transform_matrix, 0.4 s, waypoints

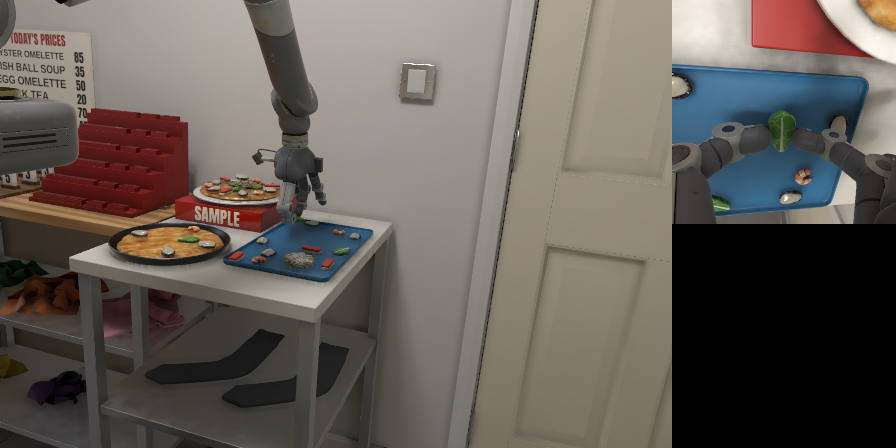R 713 -142 45, 14 2 -99, 98 10 15, 19, tips 0 -24 158, 30 115 165, 0 18 160, -30 114 166. Base. Camera -378 -673 379, 90 35 -27, 38 -92 6
matrix: -0.105 0.984 0.144 0.713 0.994 0.104 0.016 -0.142 0.001 0.145 -0.989 0.045; gripper: 0.019; thumb: 0.000 -0.024 0.158; index: 0.030 0.115 0.165; middle: 0.000 0.018 0.160; ring: -0.030 0.114 0.166
base: 0.000 0.000 0.000

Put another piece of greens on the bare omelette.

matrix: 0.191 0.972 0.135 0.630 0.982 -0.190 -0.023 -0.101 0.004 0.137 -0.991 0.065; gripper: 0.004; thumb: 0.000 -0.022 0.158; index: 0.030 0.113 0.166; middle: 0.000 0.015 0.159; ring: -0.030 0.118 0.162
base: 0.000 0.000 -0.001
